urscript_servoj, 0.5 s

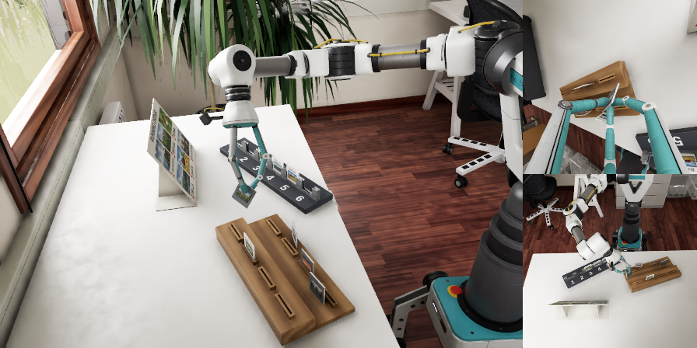R joints 87 29 -65 64 -81 85 -32, 694 -8 126, -4 53 -85, -44 -77 -46, 0, tips 0 -8 199, 4 3 199, -5 3 199. Torso joints 213. Camera 647 819 744, 1 -82 -57, -100 2 -5
servoj([1.5119, 0.5003, -1.1349, 1.1179, -1.4107, 1.4893, -0.5586])
rq_move(255)
set_thumb([0.000, -0.008, 0.199])
set_index([0.004, 0.003, 0.199])
set_middle([-0.005, 0.003, 0.199])
set_torso([0.213])

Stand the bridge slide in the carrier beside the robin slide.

servoj([1.5076, 0.6327, -1.1334, 1.3193, -1.5200, 1.4247, -0.8653])
rq_move(244)
set_thumb([0.000, 0.004, 0.194])
set_index([-0.012, -0.009, 0.191])
set_middle([0.009, -0.005, 0.192])
